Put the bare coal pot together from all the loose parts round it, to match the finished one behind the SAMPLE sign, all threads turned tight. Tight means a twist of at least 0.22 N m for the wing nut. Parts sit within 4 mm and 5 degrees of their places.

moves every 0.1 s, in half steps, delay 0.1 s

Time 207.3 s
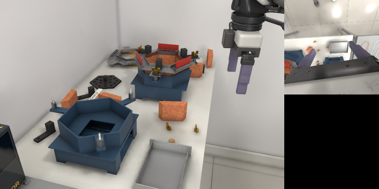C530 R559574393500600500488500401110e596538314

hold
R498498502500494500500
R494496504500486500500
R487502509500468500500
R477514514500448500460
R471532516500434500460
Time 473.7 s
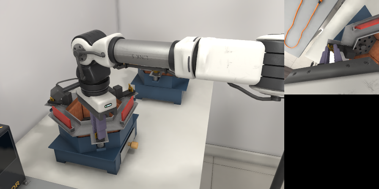C530 R474608383500600500444500583014e554541342

R500500496500566500500
R500500496500566500500
R500500496500566500500
R500500496500566500500
R500500496500568500500
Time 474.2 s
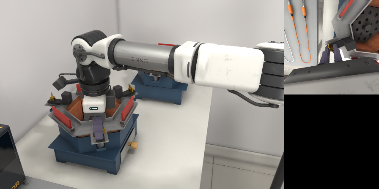C530 R474608383500600500499500600014e554544341

R500500496498568500500
R500500496498564500500
R500500496498550500500
R500500496500534500500
R500500500500484500500
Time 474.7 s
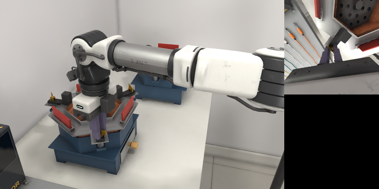C530 R474608383500600500551500586014e554546341

hold
hold
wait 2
R500500500500498500516
hold
hold
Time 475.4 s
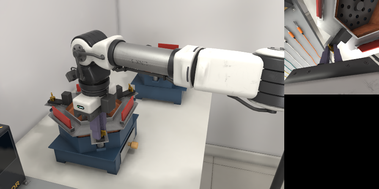C530 R474608383500600500546500589014e554546341

hold
R500500500500500500500
hold
R500490500
R500474500
R506450502500500500530
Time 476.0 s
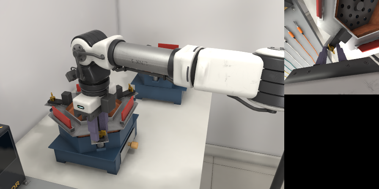C530 R474607383500600500545500589030e554545341

R516424503
R534410504
R554410504
R569426507
R573450507
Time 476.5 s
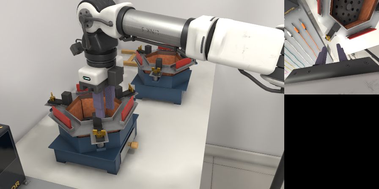C530 R481588384500600500545500589039e559535339

R561476506e534496470
R540498503e516520475
R522508502e505522484
hold
hold
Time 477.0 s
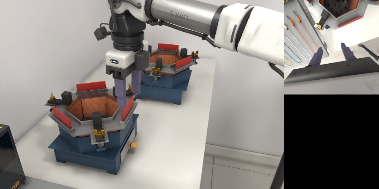C530 R494582385499600500545500589060e567534332

hold
hold
hold
hold
hold
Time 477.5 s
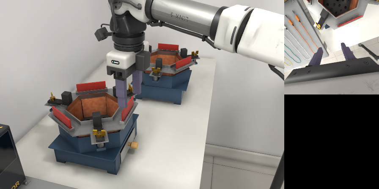C530 R494582385500600500545500589060e567534332

hold
hold
hold
hold
hold
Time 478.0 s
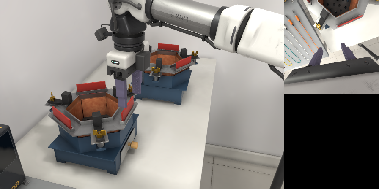C530 R494582385500600500545500589060e567534332

done
